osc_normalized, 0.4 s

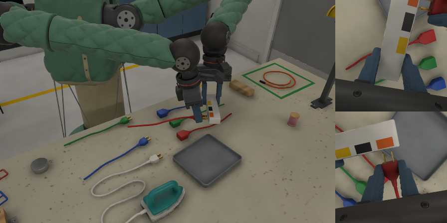R 622 522 929, 0 25 -97, 100 0 0, 23. L 538 571 925, 26 0 -97, 0 -100 0, 33. Camera 1285 433 1462, -79 -1 -62, -1 100 0

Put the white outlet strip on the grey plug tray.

[0.001, 0.040, 0.000, 0.000, 0.000, 0.000, 1.00, 0.001, -0.003, -0.001, -0.001, 0.002, -0.007, 0.57]
